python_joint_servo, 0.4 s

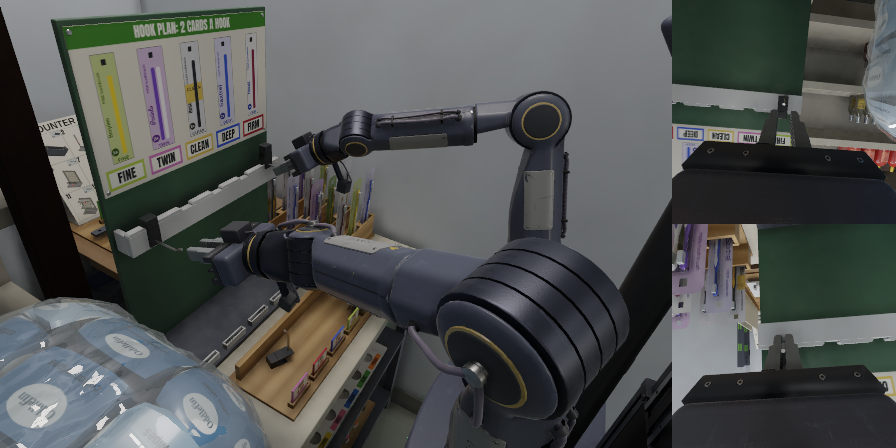R joints -27 20 -14 89 -47 27 39, 636 -173 313, 81 0 -58, 0 100 0, 4. L joints -47 10 -27 115 -113 27 109, 557 144 311, 94 1 -34, -1 100 -1, 17. Torso joints 388. Base. Camera 124 518 721, 39 -75 -54, -86 -50 8
right.servo_j([-0.467, 0.345, -0.252, 1.556, -0.821, 0.470, 0.677])
right.gripper.move(0.004)
left.servo_j([-0.820, 0.171, -0.464, 2.013, -1.964, 0.479, 1.897])
left.gripper.move(0.017)
torso.move(0.388)
base.move(0.000, 0.000, 0.000)

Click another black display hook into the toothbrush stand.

right.servo_j([-0.486, 0.370, -0.304, 1.607, -0.882, 0.397, 0.759])
right.gripper.move(0.000)
